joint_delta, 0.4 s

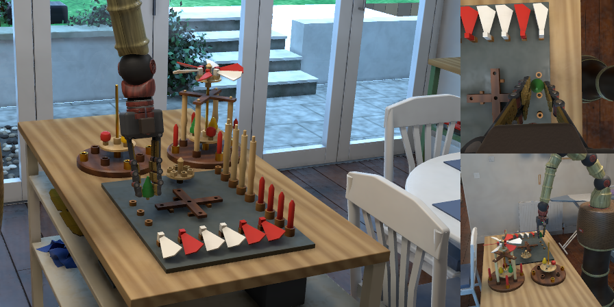R joints 9 36 26 105 -51 19 141, 503 -144 896, -4 -25 -97, -98 18 -1, 28. Torso joints 381. Base. Camera -308 -1543 1561, 56 75 -33, 81 -58 5

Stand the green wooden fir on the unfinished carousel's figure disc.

R394461424531675578388495 B500500500
